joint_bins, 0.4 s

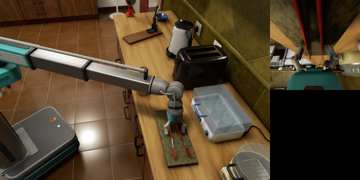R joints 64 280 280 -23 -79 65, 453 -1003 37, -26 -34 -90, 80 -60 0, 62. Torso joints 613. Camera -23 -1247 785, 50 52 -69, 72 -69 0

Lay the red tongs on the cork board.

128 128 128 128 128 128 227 143
